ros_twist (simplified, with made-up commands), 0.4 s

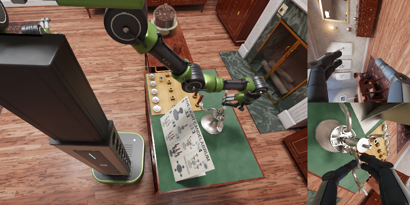R 156 -757 1000, 24 50 -83, 24 80 55, 5, tips 0 -11 144, 12 10 146, -12 11 146. L 501 325 1233, 95 24 -18, -17 -4 -98, 80, tips 0 49 146, 12 -48 147, -12 -48 147. Base. Camera -368 -304 1817, 53 -1 -85, 2 -100 2

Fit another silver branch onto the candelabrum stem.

right_twist: {linear: {x: -0.001, y: 0.000, z: -0.017}, angular: {x: 0.00, y: -0.01, z: 0.02}}
right_gripper: {position: 0.000}
right_thumb: {thumb_x: 0.000, thumb_y: 0.000, thumb_z: 0.000}
right_index: {index_x: 0.000, index_y: 0.000, index_z: 0.000}
right_middle: {middle_x: 0.000, middle_y: 0.000, middle_z: 0.000}
left_twist: {linear: {x: 0.000, y: 0.000, z: 0.000}, angular: {x: 0.00, y: 0.00, z: 0.00}}
left_gripper: {position: 0.080}
left_thumb: {thumb_x: 0.000, thumb_y: 0.000, thumb_z: 0.000}
left_index: {index_x: 0.000, index_y: 0.000, index_z: 0.000}
left_middle: {middle_x: 0.000, middle_y: 0.000, middle_z: 0.000}
cmd_vel: {linear: {x: 0.000, y: 0.000}, angular: {z: 0.000}}
